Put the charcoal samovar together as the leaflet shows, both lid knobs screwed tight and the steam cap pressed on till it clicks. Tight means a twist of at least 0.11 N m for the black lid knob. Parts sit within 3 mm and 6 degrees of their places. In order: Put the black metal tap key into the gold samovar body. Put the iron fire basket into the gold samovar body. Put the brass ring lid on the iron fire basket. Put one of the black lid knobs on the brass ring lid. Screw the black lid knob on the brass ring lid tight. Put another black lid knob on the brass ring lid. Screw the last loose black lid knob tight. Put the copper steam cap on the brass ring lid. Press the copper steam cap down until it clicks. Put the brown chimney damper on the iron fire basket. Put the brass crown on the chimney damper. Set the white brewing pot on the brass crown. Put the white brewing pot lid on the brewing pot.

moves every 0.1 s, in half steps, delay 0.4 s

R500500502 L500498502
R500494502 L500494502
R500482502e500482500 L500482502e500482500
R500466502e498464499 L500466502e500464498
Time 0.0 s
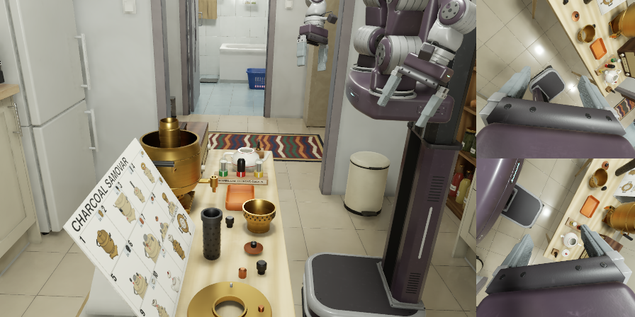C523 R562561582498594466422477441094e614462621 L595568469464593502440476576094e613464517

R500454502e500454500 L500452500e500454500
R500446502e507456502 L500444500e500454508
R499448502e507458502 L500446502e500456508
R500456502e500458500 L499456504e500458502
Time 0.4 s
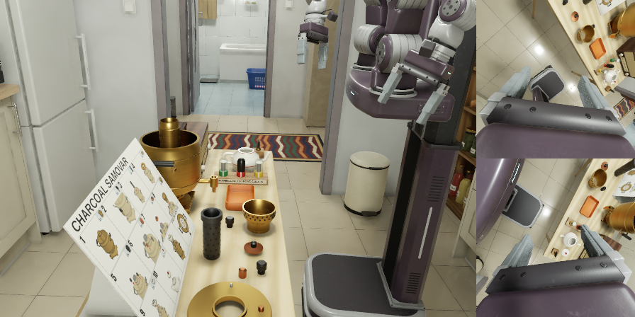C523 R562557582497594466422477441094e614458621 L595564469464593502440476576094e613460517

R500458502e498458499 L499458502e500458498
R500456500e500456500 L500456500e500456500
R498460500e498458499 L500460502e501458498
R500472502e491460496 L500470502e502460489
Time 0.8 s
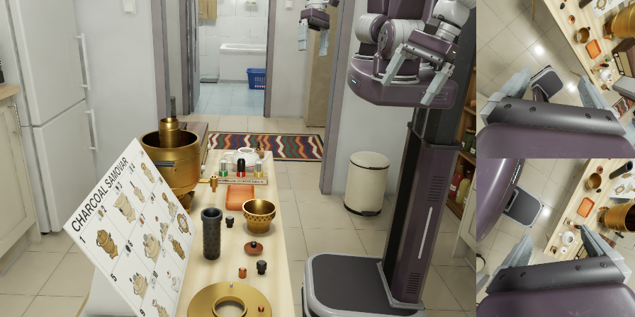C523 R563546582497594466422477441094e615449622 L595553469464593502439476576094e613451519

R500486502e491476498 Le500476490
hold
hold
hold
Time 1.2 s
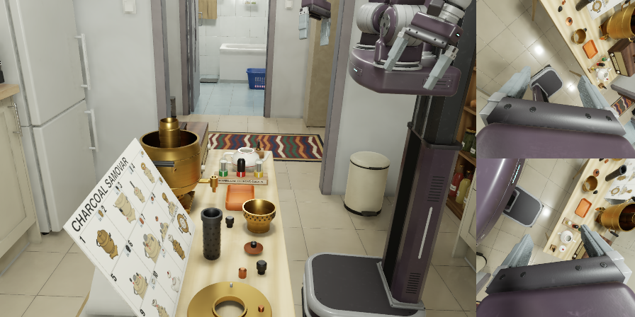C523 R562538582498594466422477441094e614440621 L595545469464593502440476576094e613442518

hold
hold
B504507497
B510518492
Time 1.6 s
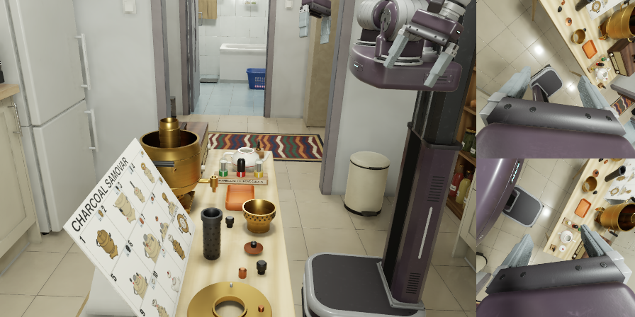C523 R562538582498594466422477441094e613439621 L594545469464593502440476576094e613441517

B517531487
B522541483
B527550480
B530553478
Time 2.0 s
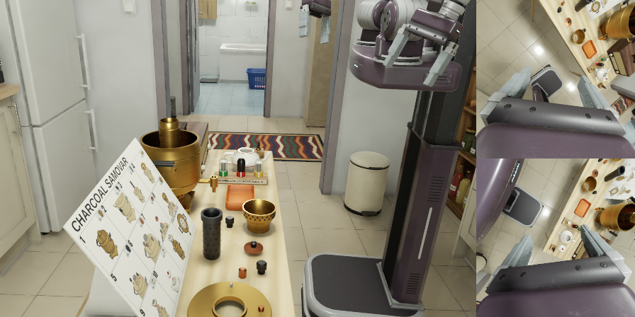C523 R562538581497594465422476442094e612439618 L592544468464593501440476577094e610441514

B530553478
B528550479
B524543482
B519533486
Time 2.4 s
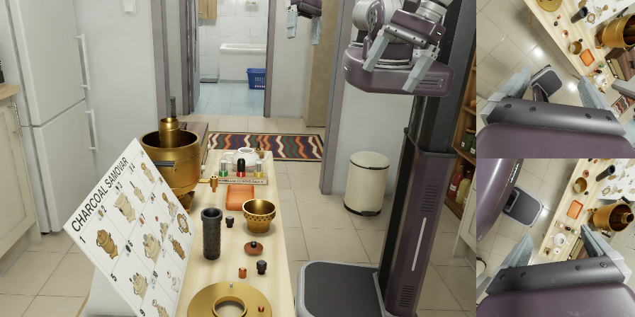C523 R548538565495594466419477446094e601439601 L572545450465593504445475580094e594441497

B512522491
B505510496
hold
hold
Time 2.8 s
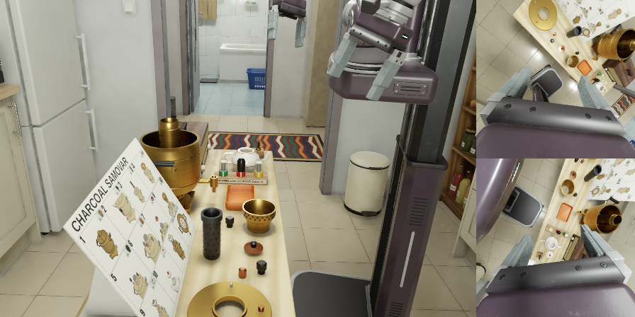C523 R534538552494594467416477451094e590439586 L552546437465594506449476582094e577441483

hold
hold
hold
hold
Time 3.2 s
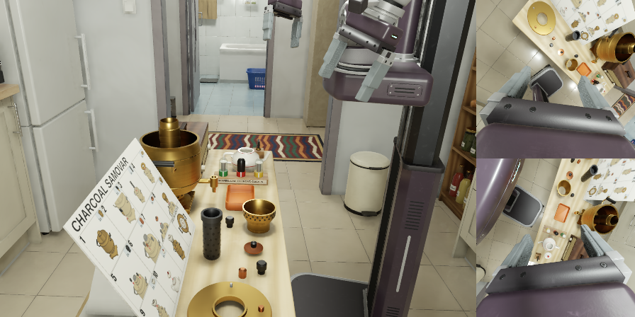C523 R533538552493594466416477452094e589439584 L551545436465593506450476583094e575441481

hold
hold
R502508510498506500460 L494506508498502500482
R500518518498512500460 L481520509497506503500
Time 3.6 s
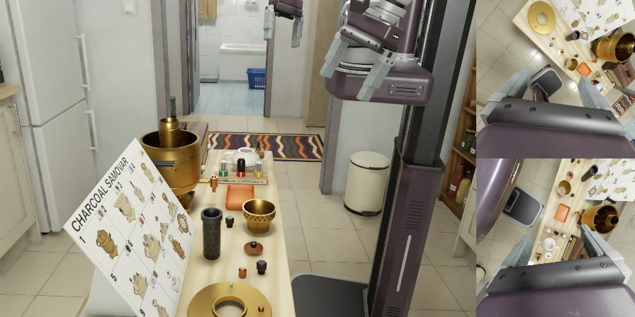C523 R533538551493594467416477452094e588439584 L550545435465593506450475583094e575441481

R499534529496522499460 L462540513495512503500
R495546540493530498489 L445556517493514506500
R495556547491536498500 L433566522492518508500
R496558550492538500500 L430570525490520509500
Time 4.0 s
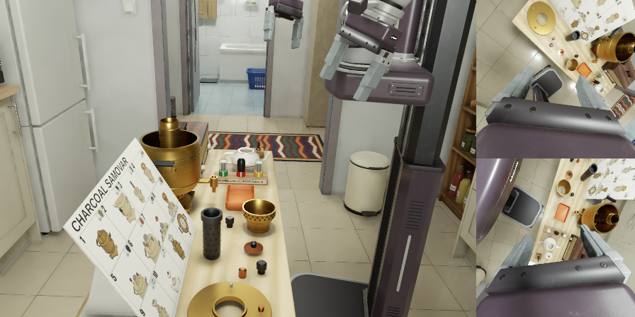C523 R533540553492594466414476455062e588440584 L549547436464593506451476584076e574441479

R500560551494538499500 L430572525488520509500
R501560553494538499500 L432572525488518509500
R499560554493540498500 L432572525490518509500
R498560552493540498500 L431572523490520509500
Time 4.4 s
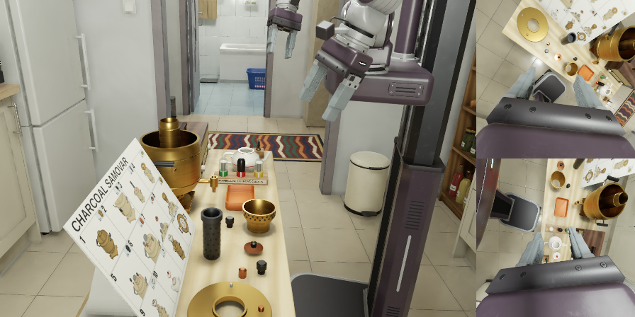C523 R532551562484592463405475479051e582442585 L535561440461592506464479591076e568447469

R498560552494538499500 L429572523488520509500
R500560551494538499500 L429572523488520509500
R501560553492540500500 L429572523488520509500
R499558554492540500500 L429572523490520509500
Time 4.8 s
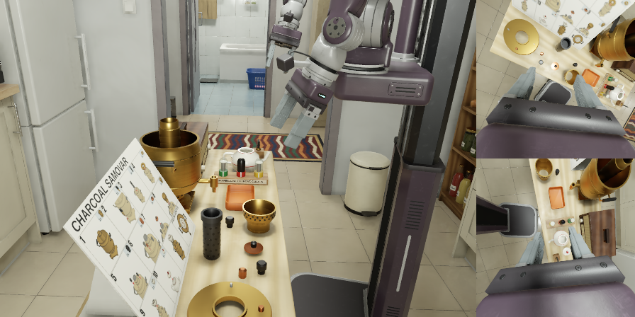C523 R532564572475590464403477508051e574449590 L520577445457590505478484596076e558460463

R498558552493538498500 L430572525490520511500
R498558552493538498500 L429572523488518511500
R498560552494540499500e471554542 L437572519488518509500e458580506
R499558554494540499500 L450568516490518509500
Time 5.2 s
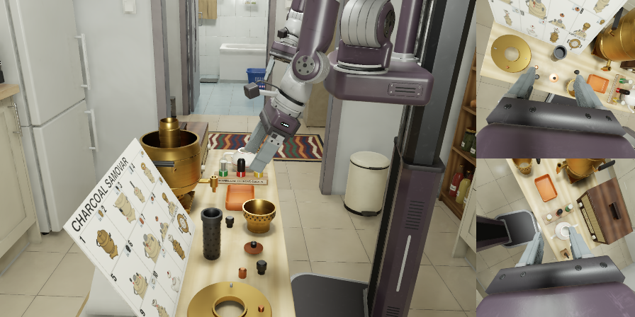C523 R531577583466588466409479537051e570460596 L505594450454589505493491599076e548476464

R499560554494540499500 L470554511494514508500
R497558554492538500500 L487534505495508505500
R501558553492538500500 L498514500
R501558553494540499500 L500502500
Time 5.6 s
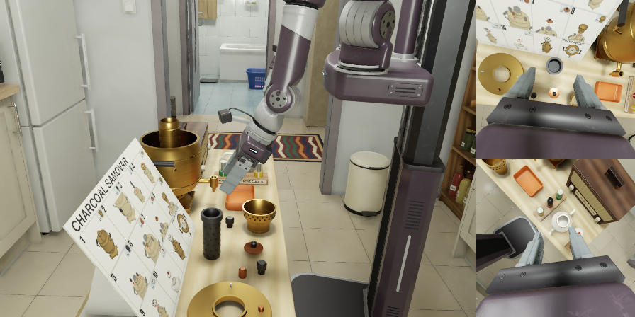C523 R531590594459587472423483562051e565471605 L492610455450586506508498600076e539493465

R501560553494540499500
R499558554493540498500
R499560554493540498500
R498558552494540499500
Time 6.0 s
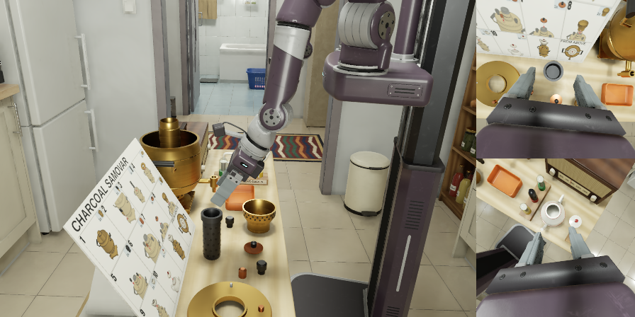C523 R531603605453586479444488582051e563484614 L490615456448585506511500599076e538499465

R495560548494538499500
R492558543494538499500
R491550531494534499500 Le490498492
R490538519496526501500
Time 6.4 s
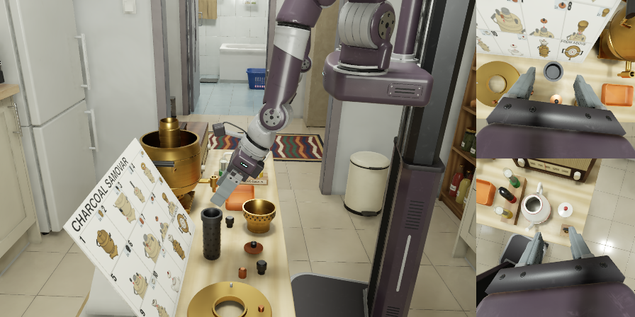C523 R530616616449585488469494595051e562497622 L490615456448585506511500599076e538499465

R490526511498516500500
R493516506498510500500
R495508503500506500500
R496504501500504500500
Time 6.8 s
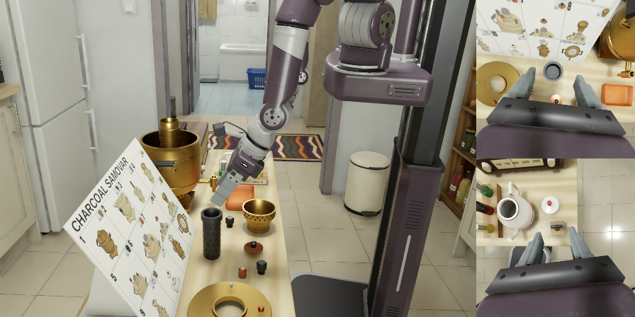C523 R529627623448585496492499600051e560509624 L490615456448585506511500599076e536498464

hold
R502500500
hold
hold
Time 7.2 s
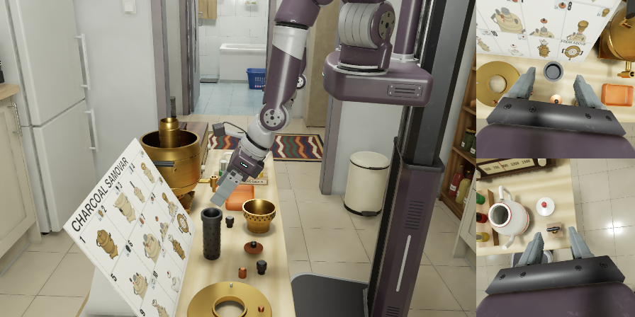C523 R527630623448586498497500600051e559511624 L490615456448585506511500599076e536498464

hold
hold
R502498500
L504496499
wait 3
R502498500
hold
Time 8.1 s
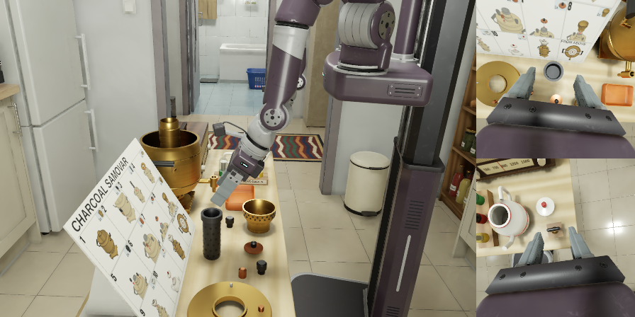C523 R527630623448586499498500600051e559511624 L491614456448585506511500599076e537498464

hold
R493506498
R485516495
R477530491
R475540492
R484544494
R495540497
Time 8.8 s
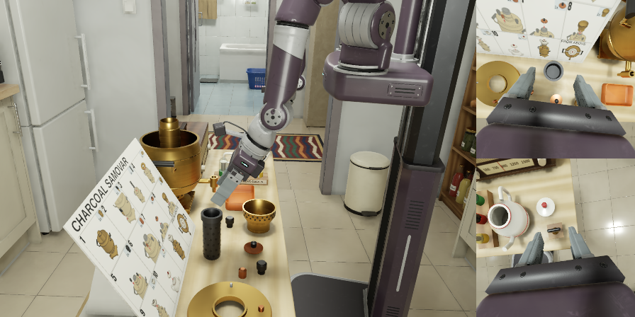C523 R526632623448586498498500600051e558513623 L491614455448585506511500599076e537498464

R500528500
R502516501
R502506501
R502502500
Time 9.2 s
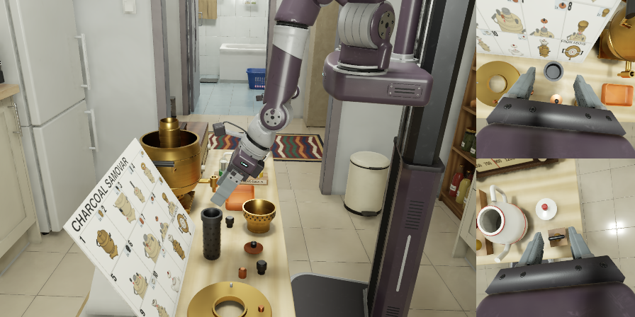C523 R522641621448586498498500600051e554522621 L490614456448585506511500599076e537498464

hold
R502498500500500500460
R502498500500500500460
R502498500500500500461
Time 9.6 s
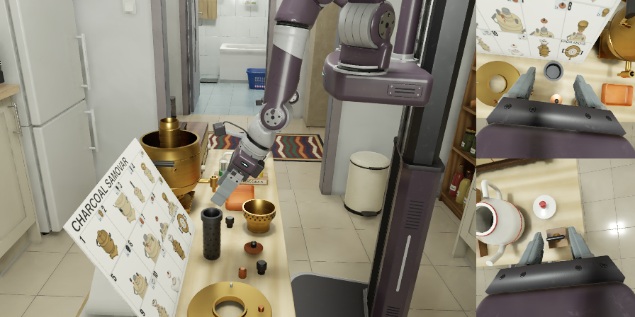C523 R522643622448586498498500600051e554525621 L491614456448585506511500599076e537498464

hold
hold
hold
hold
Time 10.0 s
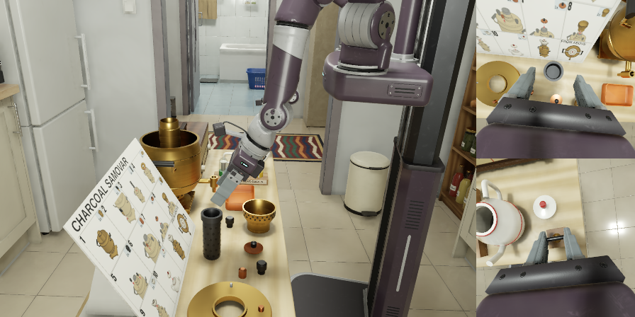C523 R522643621448586499498500600033e554525621 L491614456448585506511500599076e537498464

hold
R502486501
R502470500
R501452498
R500438492498500499500
R498426474492502492500
R493420454485502487500
R489418437484502483500
R485422428483500479500
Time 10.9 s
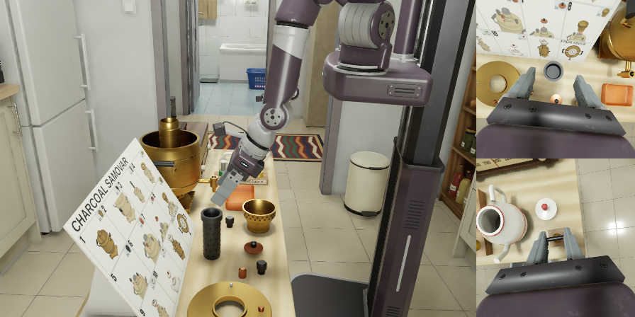C523 R522636621448586499498500600033e555515620 L490614456448585506511500599076e537498464

R481442414487494479500
R480464402491490480500
R479484396496488483500
R477494395498486484500
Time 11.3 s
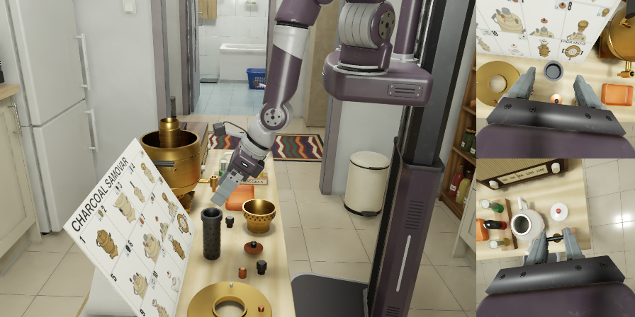C523 R520619611457590492500509600033e550496612 L491614456448585506511500599076e537498464

R475500395503486487500
R477500395506488490500
R477500395509490494500 L502498501
R473498397510490498500
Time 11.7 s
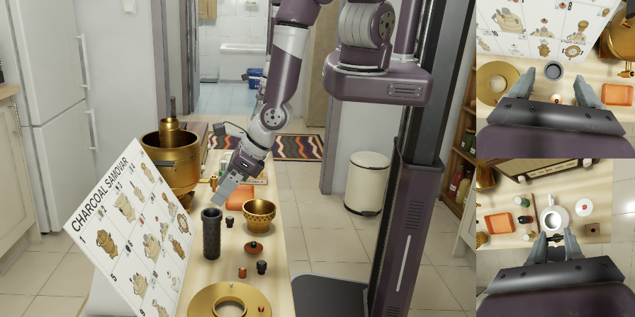C523 R515613591471595485495514599033e542489596 L490614455448585506511500599076e537498464

R473500397511494502500
R471498396510496506500
R471498398509500510500
R470496400508502515500
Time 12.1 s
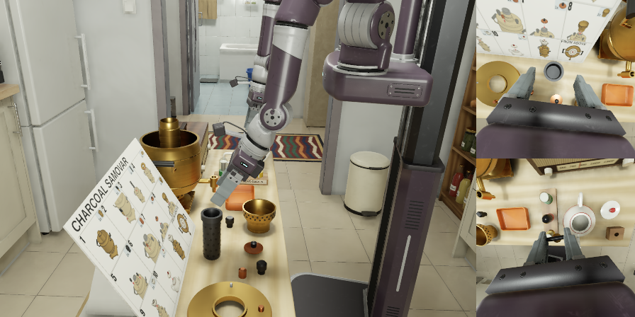C523 R510613569479597489488509599033e539490576 L490615455448585506511500599076e537498464

R469496398505504519500
R467496399501506522500
R465498399498510525500
R465500406496512526500
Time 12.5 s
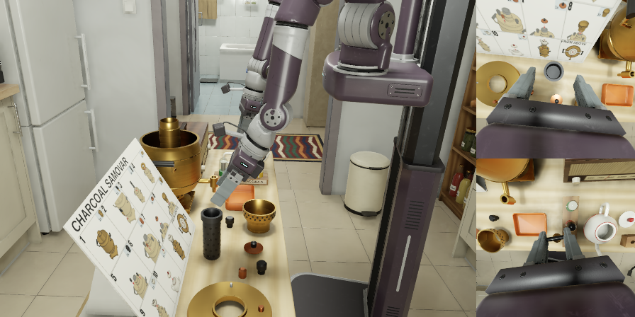C523 R503613547475597497486500599033e549497562 L490615455448585506511500599076e537498464

R469506429493512522500
R473510457494512518500
R481510480495508514500
R488508493496506509500
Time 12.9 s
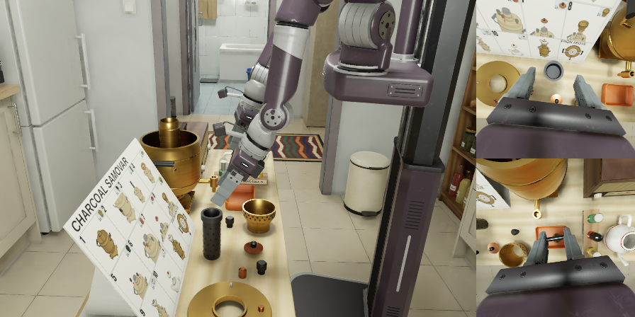C523 R496613526460592500492497600033e555509552 L490614455448585506511500599076e537498464

R494506499
R498504500499502502500
hold
R500500502
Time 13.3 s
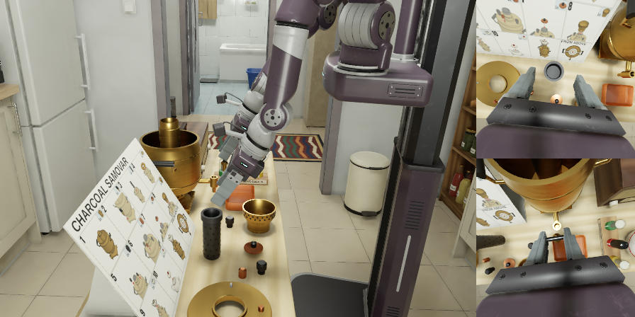C523 R490615517450586500500500600033e557517550 L490614455448585506511500599076e537498464

hold
hold
hold
hold
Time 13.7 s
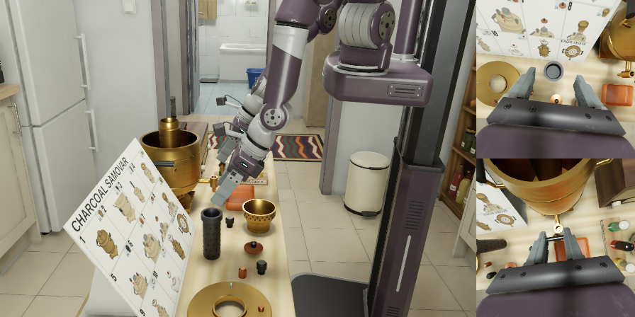C523 R490616517448586500501501600033e557519550 L490615455448585506511500599076e537498464

R503498503
hold
hold
hold
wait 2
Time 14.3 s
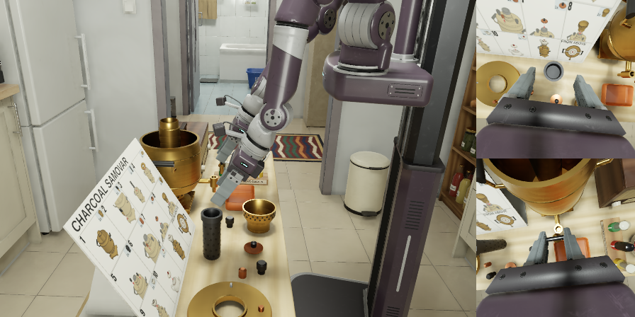C523 R490617517448586500501500600033e557519550 L490615455448585506511500599076e537498464

hold
R495498503
R486500503
R479504505
R477506506500500502500
R484508504
R492506502
R499502502
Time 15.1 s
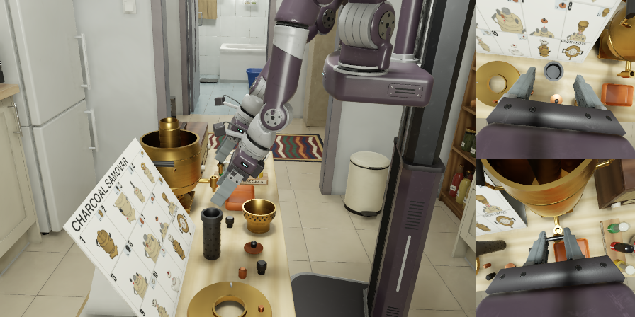C523 R487617518449586500501500600033e555519550 L491614455448585506511500599076e537498464

hold
R502498501
hold
hold
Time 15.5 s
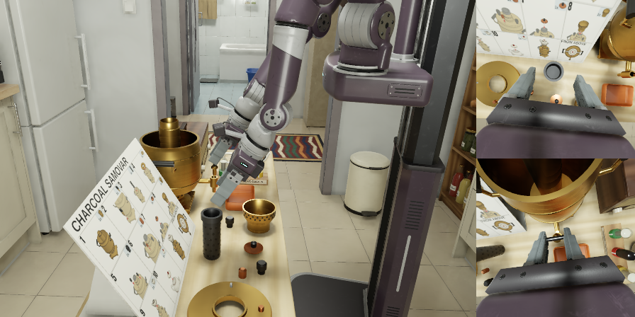C523 R484619518448585501501500600033e553522550 L490615455448585506511500599076e537498464

R502502501
R500506502
R500508500
R502508500500498500500
R502510501
R502508501500500500500
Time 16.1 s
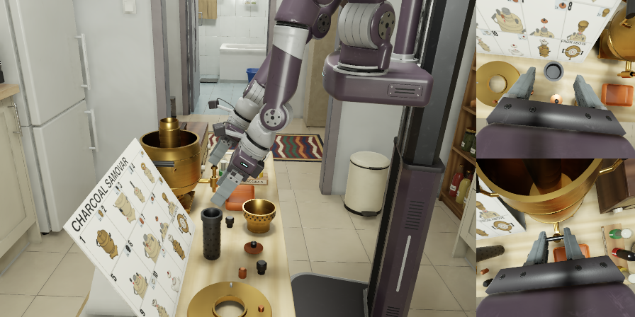C523 R484620518448585501501500600033e553523550 L490615455448585506511500599076e537498464

R502508501
R502508501
R502508501
R502510501e494502493
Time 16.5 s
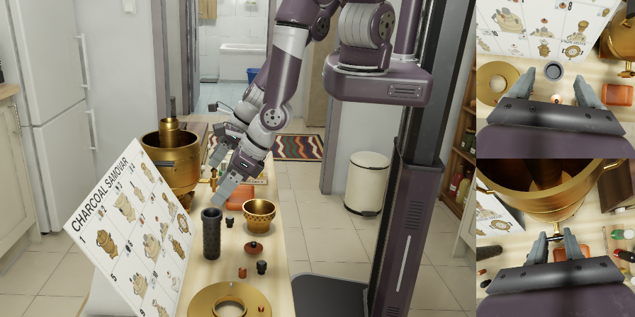C523 R484622518448585500500500600033e552525549 L490615455448585506511500599076e537498464

R502508501
R502508501
R504508501
R502508501
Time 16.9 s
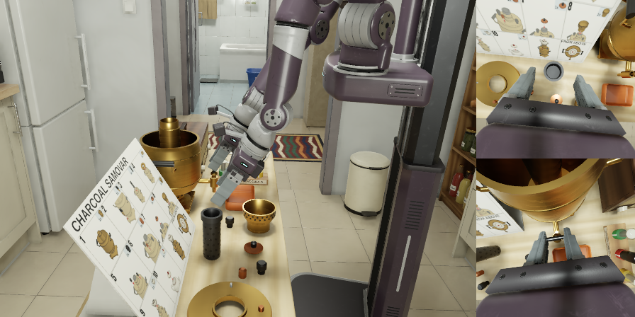C523 R484624518448586501501500600033e552526549 L490614455448585506511500599076e537498464

hold
R502498501
hold
hold
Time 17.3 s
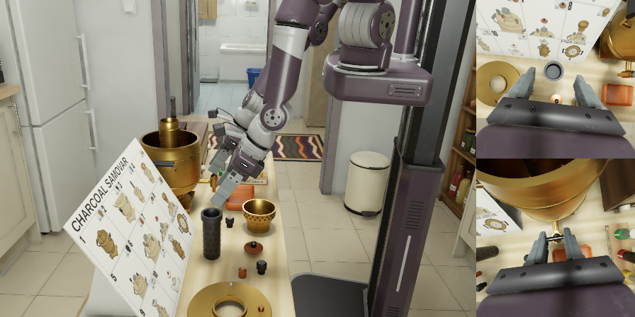C523 R484626518448585501501500600033e551527548 L490614455448585506511500599076e537498464

hold
hold
hold
R502498501500500500513
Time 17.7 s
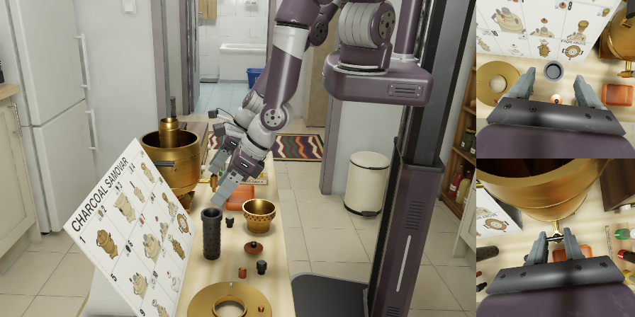C523 R484626518448586501501500600033e551527548 L490615455448585506511500599076e537498464

hold
hold
hold
hold
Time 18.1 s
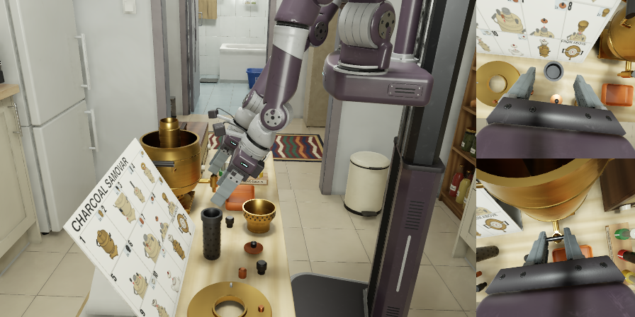C523 R484626518448585501501500600034e551527548 L490614455448585506511500599076e537498464

hold
R502484501 L496506501
R503466505 L488518503
R510442516501494496500 L478532501
R519426535504488491500 L472542503
R532430558505480486500 L480542503
R544446580506474484500 L490536502
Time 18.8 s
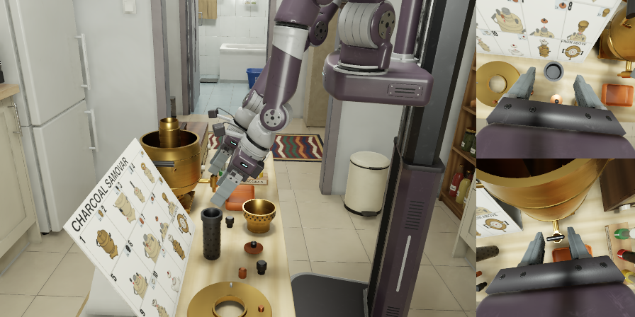C523 R484624518448585500501500600046e552524549 L490616455448585506511500599076e535500464

R552468595504474483500 L498524500
R555486602502476483500 L502514501498500500460
R555498602501480485500 L502506500500500500460
R556504604499484488500 L502500501500500500460
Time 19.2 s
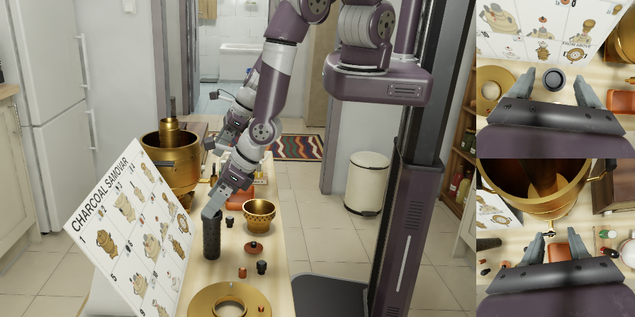C523 R488611526454589497490498599046e552504556 L485625456448585506511500599076e531509464

R553508602498488490500 L502500501500500500490
R553508602496490493500 L502500501500500500490
R553506602497494495500 L502500501500500500490
R551506603496498499500e520494565
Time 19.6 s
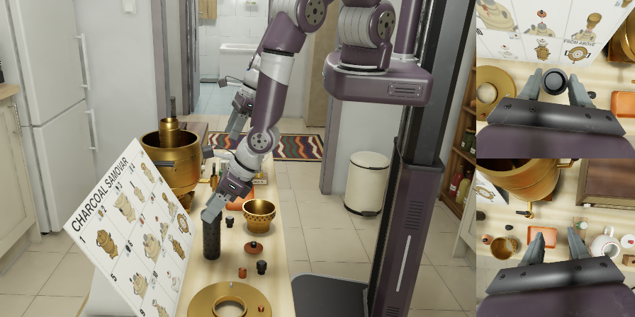C523 R500608550465593490472500596046e552494568 L484628456448585506511500599052e531511463

R551506603496502501500e520496567
R550506603497506503500
R550506603497510505500
R548506604498514509500
